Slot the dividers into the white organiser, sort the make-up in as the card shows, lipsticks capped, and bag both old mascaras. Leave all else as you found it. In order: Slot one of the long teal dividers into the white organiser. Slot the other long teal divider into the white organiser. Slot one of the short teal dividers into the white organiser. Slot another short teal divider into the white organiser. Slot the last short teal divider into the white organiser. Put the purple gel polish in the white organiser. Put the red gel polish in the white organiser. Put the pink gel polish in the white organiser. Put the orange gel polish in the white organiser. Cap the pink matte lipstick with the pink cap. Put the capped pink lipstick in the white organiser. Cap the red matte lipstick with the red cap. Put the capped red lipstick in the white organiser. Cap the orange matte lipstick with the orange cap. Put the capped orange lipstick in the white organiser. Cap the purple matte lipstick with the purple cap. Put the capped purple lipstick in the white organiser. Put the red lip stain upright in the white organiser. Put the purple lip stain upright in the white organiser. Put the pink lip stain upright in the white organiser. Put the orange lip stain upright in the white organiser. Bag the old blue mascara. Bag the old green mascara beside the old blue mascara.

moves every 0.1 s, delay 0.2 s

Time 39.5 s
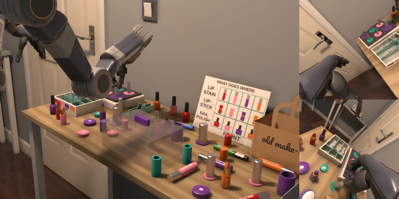C519 R473600585498600503431497573012t515534624i524560625m506561625r490541565l479539559e459571504 L374583624500600500431500428096t515512623i521394624m504394625r487393622l472396602e358587556

R534510490498499499500
R520512494
R508508497500499499500
hold
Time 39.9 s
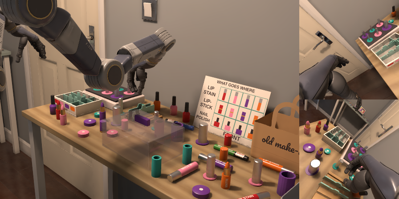C519 R489605582499600500430499571012t515534624i524560625m506561625r490540566l479539559e466566505 L374583624500600500431500428096t515512623i521394624m504394625r487393622l472396602e358587556

hold
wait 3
R499499499
hold
hold
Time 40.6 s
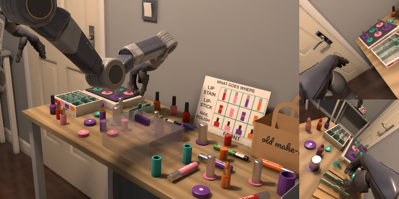C519 R489605581500600500429500571012t515534624i524560625m506561625r490540566l479539559e466566505 L374583624500600500431500428096t515512623i521394624m504394625r487393622l472396602e358587556

R499512499
R499523499
R499525499
R500520499t500503500i500496500m500496500
R501512498t500504500m500495500
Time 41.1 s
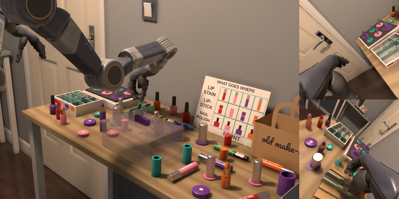C519 R489613581499600500429500571012t515534624i524560625m506561625r490540566l479539559e465567505 L374583624500600500431500428096t515512623i521394624m504394625r487393622l472396602e358587556

R501504497i500495500m500495500
Rt500504500i499495500m500495500
Rt500503500i500495500m500495500
R500497499t500503500i500495500m500495500
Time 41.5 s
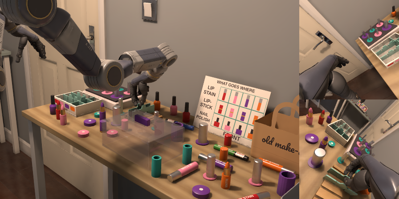C519 R490616581500600500429499571002t515538624i524554626m506554626r490540566l479539559e465567504 L374583624500600500431500428096t515512623i521394624m504394625r487393622l472396602e358587556

R500494499t501503499i499498499m500499499
R500489499t501510496i498496498m500497497r500501498l500501498
R499485498t502517494i498494497m500495496r500500497l501500497
R499478498t502516493m499493496
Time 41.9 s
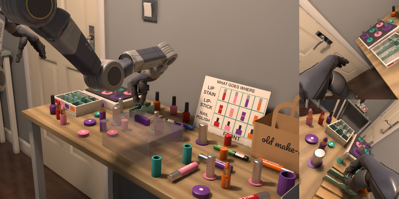C519 R490613581500600500429500571000t515539624i523553625m506553625r490540565l479539558e465567504 L374583624500600500431500428096t515512623i521394624m504394625r487393622l472396602e358587556

R500473499t502516494i498492496r500500497l501500498
R500472499m499492496r500500497l500500498
R500475499t502515495i498492497l500500498
R499485499r500500497l500500498
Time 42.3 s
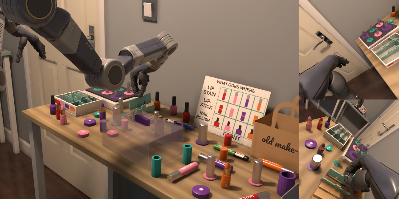C519 R490603581500600500429500571000t515540623i523553625m506553625r490540562l479539556e466566505 L374583624500600500431500428096t515512623i521394624m504394625r487393622l472396602e358587556

hold
Rr500501497l500501498
hold
R499498499
R496490500t502515494r500501498l500501499
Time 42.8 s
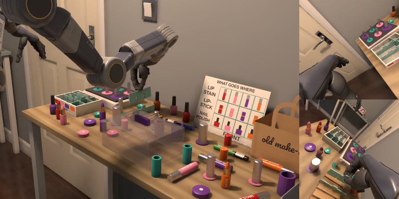C519 R490600581500600500429500571000t515540624i524553625m506553625r490541558l479540553e467565505 L374583624500600500431500428096t515512623i521394624m504394625r487393622l472396602e358587556

R490482502
R476479506501500500500
R462481511502501500500r499502499l500501499
R454487513503501500500
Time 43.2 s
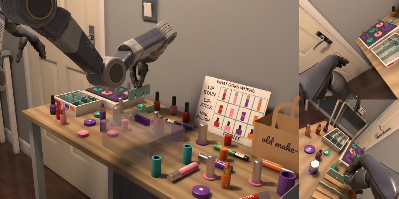C519 R486595582500600501429499571000t515540624i524553625m506553625r490541556l478541552e465566506 L374583624500600500431500428096t515512623i521394624m504394625r487393622l472396602e358587556

R451491514503500500500
R450496515502500500500
R450498515502500500500
R450499514503501500500
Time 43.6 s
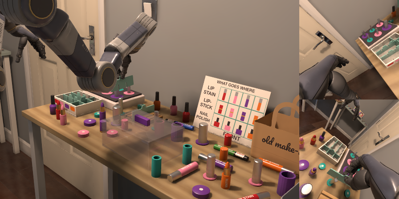C519 R466590588500600504430497571000t515540624i524553625m506553625r490543556l478542551e457570507 L374583624500600500431500428096t515512623i521394624m504394625r487393622l472396602e358587556

R450501514503501500500
R450504514503500500500
R451506514503500500500
R454512513503500500500
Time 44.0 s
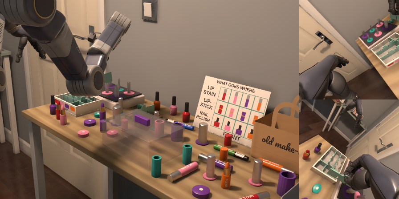C519 R441590596501600508430495572000t515540624i524553625m506553625r490543556l478542551e449573508 L374583624500600500431500428096t515512623i521394624m504394625r487393622l472396602e358587556

R460518511503500500500
R475520507
R488519502
R496511499
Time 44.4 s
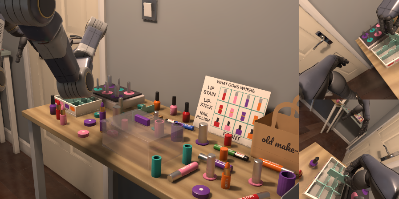C519 R425598601501599511430493572000t515540624i524553625m506553625r490543556l478542551e442575508 L374583624500600500431500428096t515512623i521394624m504394625r487393622l472396602e358587556

hold
hold
Ri498491496m500493497
hold
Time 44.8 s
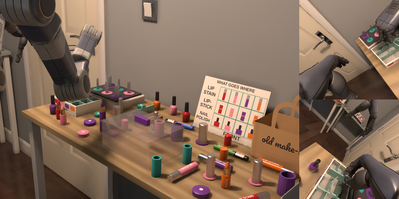C519 R423601602501599512430492571000t515540624i524553625m506553625r490543556l478542551e442576507 L374583624500600500430500428096t515512623i521394624m504394625r487393622l472396602e358587556

hold
R501499499
hold
hold
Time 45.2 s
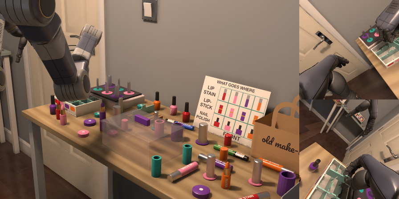C519 R423601602501599512430492571000t515540624i524552625m507554625r490543556l478542551e442576507 L374583624500600500431500428096t515512623i521394624m504394625r487393622l472396602e358587556

hold
R501502498501502500500
R501504498502504500500
R501505498503504499500
R501505499503504499500
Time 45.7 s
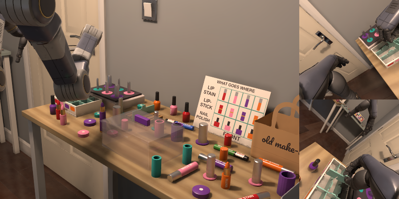C519 R424602602501599513433491573000t515540624i524552625m507554625r490543556l478542551e441577505 L374583624500600500431500428096t515512623i521394624m504394625r487393622l472396602e358587556

R500506499
R500505499
R500505498
R500505498i498493497m498492496
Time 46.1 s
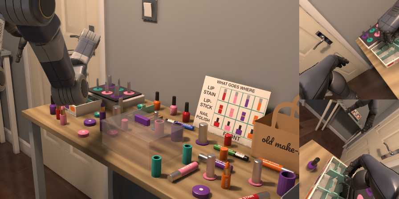C519 R424604602503599515435490576000t515540624i524552625m507554625r490543556l478542551e441578503 L374583624500600500431500428096t515512623i521394624m504394625r487393622l472396602e358587556

R499503498
R498501498499500501500
R500501499497500503500
R502502501496500505500
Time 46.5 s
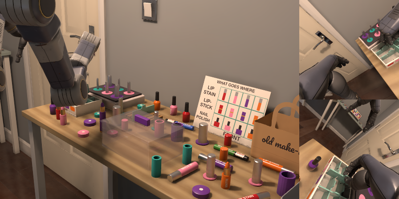C519 R424606602502599515435490576000t515540624i524552625m505554625r490543556l478542551e440579503 L374583624500600500431500428096t515512623i521394624m504394625r487393622l472396602e358587556

R503504502495500505500
R503504501496500505500
R502504500498500503500
R501504500
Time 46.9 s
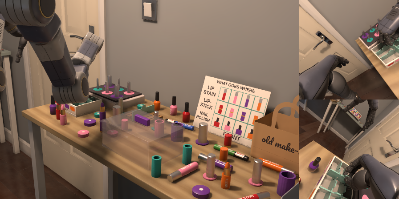C519 R425608602496600508436491576000t514540624i524552625m505554625r490543556l478542551e441577506 L374583624500600500431500428096t515512623i521394624m504394625r487393622l472396602e358587556

R500502499
R500500498500500500500
hold
hold
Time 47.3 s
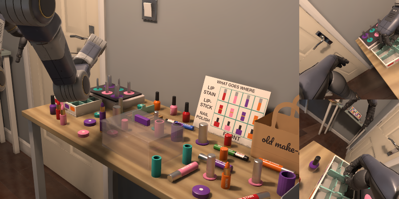C519 R425609602494600507436491576000t514540624i524552625m505554625r490543556l478542551e442576506 L374583624500600500431500428096t515512623i521394624m504394625r487393622l472396602e358587556

R500504499
R500509499
R500512499
R500511499
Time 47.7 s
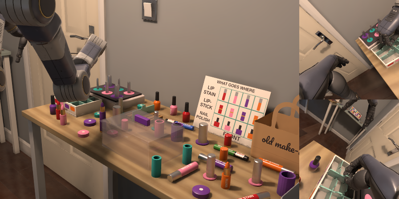C519 R425611603494600507436491576000t514540624i524552625m505554625r490543556l478542551e441577506 L374583624500600500431500428096t515512623i521394624m504394625r487393622l472396602e358587556

R500510499
R500507499t502511496i498494498m500494497
R500504499t501504499i499498499m500498499
Rt500499500i500501500m500501500
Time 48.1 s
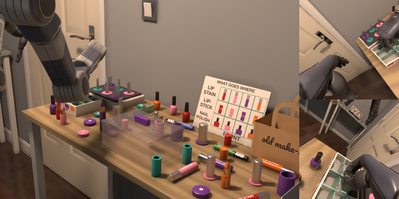C519 R425616603494600507436491576000t514540624i524552625m505554625r490543556l478542551e441577506 L374583624500600500431500428096t515512623i521394624m504394625r487393622l472396602e358587556

Rt500498500i500502500m500502500
Rt500497500i500504500m500503500
Rt500496500i500504500m500504500
hold
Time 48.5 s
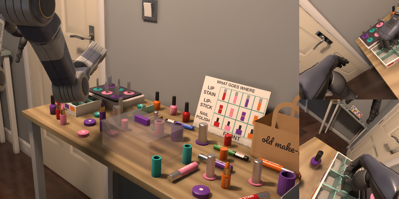C519 R425616603494600507436491576002t514538624i524554625m505555625r490543556l478542551e441577505 L374583624500600500431500428096t515512623i521394624m504394625r487393622l472396602e358587556

Ri500504500m500503500r500498504l501498502
R501498498t501499500r500499504l500499502
R502490498m501501500r500498507l501498506
R504480497m501501500r500500504l500499503
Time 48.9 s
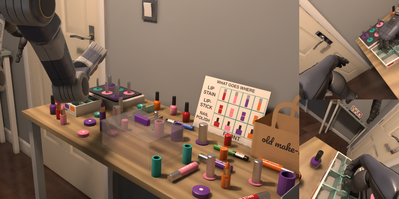C519 R425616603494600507436491576010t514534624i524559625m505560625r490542559l478540552e441577505 L374583624500600500431500428096t515512623i521394624m504394625r487393622l472396602e358587556

R512470494t500499500r500500504l501498504
R521465491499499499500r500500502l501499503
R532469487r500500502
R540477483499498499500r500500502
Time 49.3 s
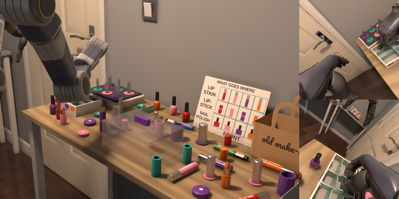C519 R429607601494600507436491576011t515534624i524560625m506560625r490541563l478539557e444576506 L374583624500600500431500428096t515512623i521394624m504394625r487393622l472396602e358587556

R545485482498498499500l500501501
R546491482498498499500r500499501
R546496481498498499500
R547498481499498498500
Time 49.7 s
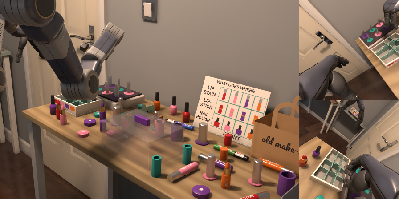C519 R447598595496600505434494575012t515533624i524560625m506560625r490541565l479539559e451574506 L374583624500600500430500428096t515512623i521394624m504394625r487393622l472396602e358587556

R547499481499498498500
R547500481
R547502481498499499500
R546504481498498498500
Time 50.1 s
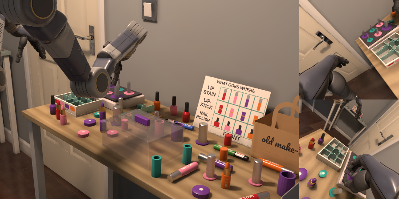C519 R470597586498600503432496573012t515533624i524560625m506560625r490540566l479539559e458571504 L374583624500600500431500428096t515512623i521394624m504394625r487393622l472396602e358587556

R543508483499498498500
R539512484499499499500
R527514488499499499500
R514514494
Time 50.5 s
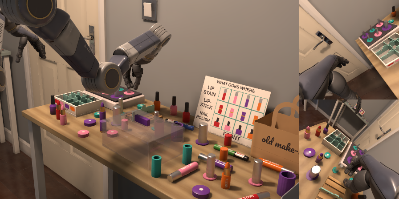C519 R488600579499600501430499571012t515533624i524560625m506560625r490540566l479539559e467567503 L374583624500600500431500428096t515512623i521394624m504394625r487393622l472396602e358587556

R505508497
hold
hold
R499500499
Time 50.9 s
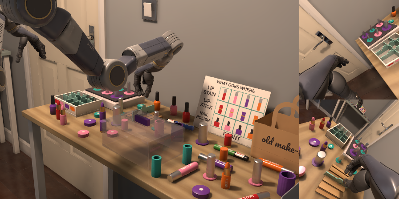C519 R494605577500600500429500571012t515533624i524560625m506560625r490540566l479539559e468566503 L374583624500600500431500428096t515512623i521394624m504394625r487393622l472396602e358587556

hold
R499506499
R499517499
R499524499
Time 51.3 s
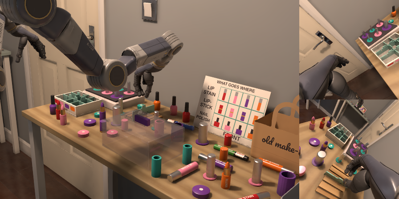C519 R494606577500600500429500571012t515533624i524560625m506560625r490540566l479539559e468566503 L374583624500600500431500428096t515512623i521394624m504394625r487393622l472396602e358587556

R499523499
R500517499t500504500i500496500m500495500
R500508499
Ri500496500m500495499
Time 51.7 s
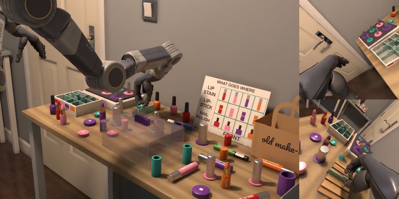C519 R494616577500600500429500571008t515535624i524558625m506558626r490540566l479539559e467567502 L374583624500600500431500428096t515512623i521394624m504394625r487393622l472396602e358587556

Rt500503500i500495500m500494499
R499498499t500503500m500495500
R499496499t500503500i500495500
R500492499t501503499i499499499m500500499
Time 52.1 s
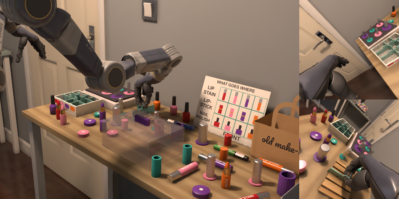C519 R494616577500600500429500571001t515537624i524554626m507553626r490540566l479539559e467567502 L374583624500600500431500428096t515512623i521394624m504394625r487393622l472396602e358587556

R500488499t501510496i498497498m499497497r500500498l500500498
R500481499t502516494i498495497m499494496r500500497
R499475499i498493497m499493496l501500497
R499472499r500500497
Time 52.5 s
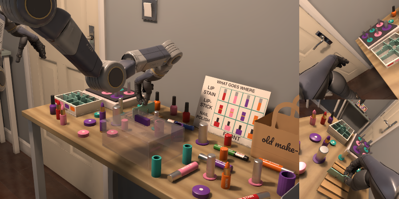C519 R494611577500600500429500571000t515540623i523554625m506553625r490540564l478539558e467567503 L374583624500600500431500428096t515512623i521394624m504394625r487393622l472396602e358587556

R499473499m500492496r500500497l501501498
R500479499i499492497m500493497l501501498
R500490499t501514495r500500497l500500498
Rl500500498
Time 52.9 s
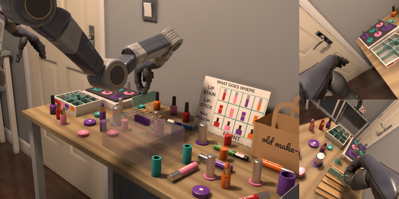C519 R494600577500600500429500571000t515540624i523553625m507553624r490540561l479540555e468565503 L374583624500600500431500428096t515512623i521394624m504394625r487393622l472396602e358587556

hold
Ri498493497r500501497l500501498
hold
hold
R498500499i498494498m499492496r500501499l500501499
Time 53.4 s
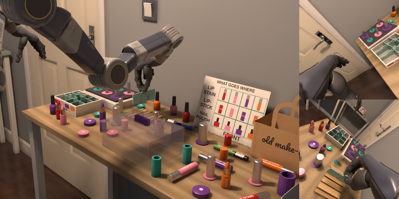C519 R494600577500600500429500571000t515540624i524553625m507553625r490541558l478541553e469565504 L374583624500600500431500428096t515512623i521394624m504394625r487393622l472396602e358587556

hold
hold
Ri499493497r500502499
hold
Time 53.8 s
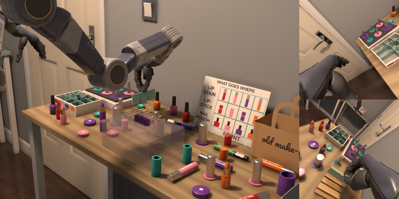C519 R493600577500600500429500571000t515540624i523553625m507553625r490542556l478542551e468565504 L374583624500600500431500428096t515512623i521394624m504394625r487393622l472396602e358587556

R499498499
R496490501
R489482503
R475479509501499500500
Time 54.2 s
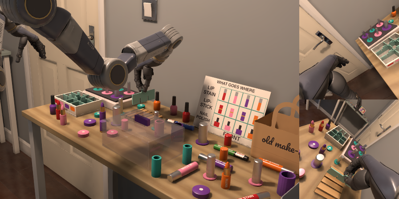C519 R493599577500600500429500571000t515540624i524553625m507553625r490543556l478542551e468565504 L374583624500600500431500428096t515512623i521394624m504394625r487393622l472396602e358587556

R462481514502499499500
R454486518502499499500
R451491519502500500500
R450495519503500500500
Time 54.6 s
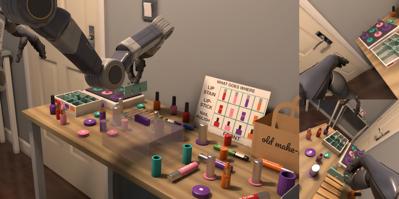C519 R478591583501600502429499570000t515540624i524553625m507553625r490543556l478542551e463567506 L374583624500600500431500428096t515512623i521394624m504394625r487393622l472396602e358587556

R451497519503499499500
R451499519503499499500
R451499519503499500500
R451501519502499500500
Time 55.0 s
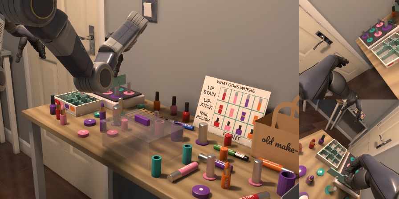C519 R459589591502600506428498569000t515540624i524553625m507553625r490543556l478542551e454571508 L374583624500600500431500428096t515512623i521394624m504394625r487393622l472396602e358587556

R451501520503500500500
R451503519503500500500
R452507518503499499500
R455512517503499499500
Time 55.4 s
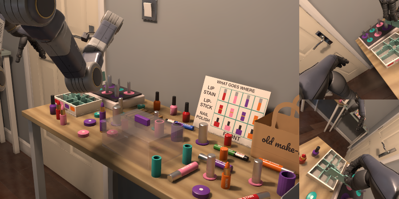C519 R437590601502600509428495569000t515540624i524553625m507553625r490543556l478542551e447571512 L374583624500600500431500428096t515512623i521394624m504394625r487393622l472396602e358587556

R460517515
R473519510502500500500
R487518504
R496511500
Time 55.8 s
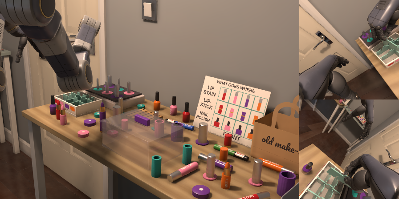C519 R418597609504599512427494568000t515540624i524553625m507553625r490543556l478542551e441571514 L374583624500600500431500428096t515512623i521394624m504394625r487393622l472396602e358587556

hold
hold
hold
hold
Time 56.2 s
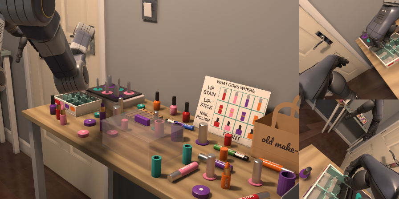C519 R416600609503599513427494568000t515540624i524553625m507553625r490543556l478542551e440572514 L374583624500600500430500428096t515512623i521394624m504394625r487393622l472396602e358587556

hold
R501499498i498495498
hold
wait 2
R501504498501500499500
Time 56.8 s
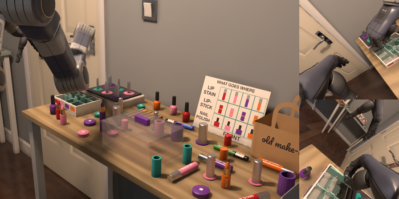C519 R417600609503599513427494568000t515540624i523553625m507553625r490543556l478542551e440572513 L374583624500600500431500428096t515512623i521394624m504394625r487393622l472396602e358587556

R502509498
R502509498501501499500
R501507499
R500505499
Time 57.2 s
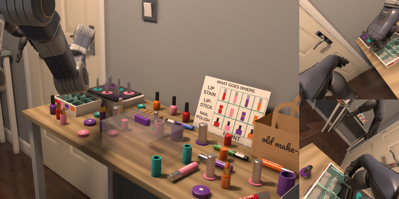C519 R417603609504599514427494568000t515540624i523554625m507553625r490543556l478542551e440573512 L374583624500600500431500428096t515512623i521394624m504394625r487393622l472396602e358587556

R499504499
R498502498
R498501497499500501500
R500502499497500503500
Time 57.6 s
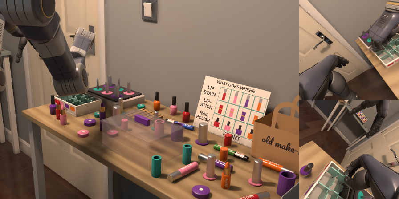C519 R417605609505599514427494568000t515540624i523554625m507553625r490543556l478542551e440573512 L374583624500600500431500428096t515512623i521394624m504394625r487393622l472396602e358587556

R503503501496500505500
R504503501495500505500
R503503501496500505500
R502504501498500503500
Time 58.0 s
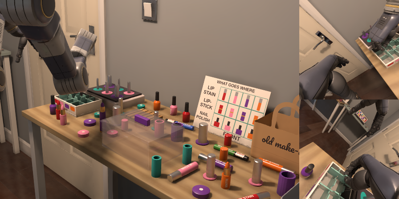C519 R418607609499600508428494569000t515540624i523554625m507552625r490543556l478542551e440571514 L374583624500600500431500428096t515512623i521394624m504394625r487393622l472396602e358587556

R501504500
R501504499500500500500t500513495m499492496
hold
hold
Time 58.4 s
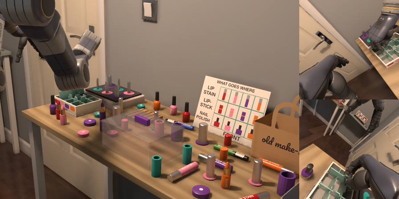C519 R418608609496600506428493569000t515540624i523554625m507552625r490543556l478542551e440570515 L374583624500600500431500428096t515512623i521394624m504394625r487393622l472396602e358587556

hold
R503507500
R503512500
R503515499
